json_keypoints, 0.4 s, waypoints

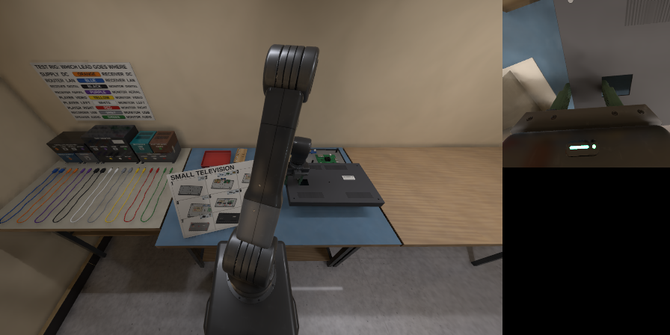R 454 -205 110, 0 0 -100, 0 -100 0, 56. Base. Head 0 45. Camera -87 -1 757, 71 0 -71, 0 -100 0
{"arm": {"points": [454.1, -204.9, 230.0, 453.9, -167.1, 109.9, 454.0, -243.4, 110.1]}, "base": [0.0, 0.0, 0.000], "head": [0.001, 0.785]}

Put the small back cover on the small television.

{"arm": {"points": [580.3, -213.6, 231.6, 581.5, -185.3, 110.4, 580.7, -251.4, 113.0]}, "base": [0.0, -0.2, 0.000]}
